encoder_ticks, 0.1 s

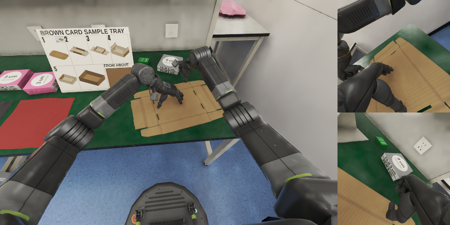R joints 69 11 -33 53 30 -67 8, 730 -158 39, 0 0 -100, 98 19 0, 19, tips 17 23 106, 17 71 107, 6 44 74, -10 40 66, -21 39 60. L joints 68 10 -58 75 70 -71 -29, 546 -62 34, 0 0 -100, -19 98 0, 96, tips 15 12 123, 21 -106 124, 4 -106 125, -13 -107 122, -28 -104 102. Torso joints 187. Base. Head -6 46. Camera 151 -9 528, 57 -7 -82, -10 -99 2
2828,2177,1670,2656,2385,1285,2143,19,17,23,106,17,71,107,6,44,74,-10,40,66,-21,39,60,2824,2165,1392,2898,2850,1242,1719,96,15,12,123,21,-106,124,4,-106,125,-13,-107,122,-28,-104,102,187,0,0,2048,1982,2570

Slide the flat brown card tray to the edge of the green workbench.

2828,2177,1670,2655,2385,1285,2143,19,17,23,107,17,71,108,6,43,75,-10,40,67,-20,39,60,2823,2165,1391,2897,2849,1243,1718,96,15,12,123,21,-106,124,4,-106,125,-13,-107,122,-28,-104,102,187,0,0,2048,1981,2570
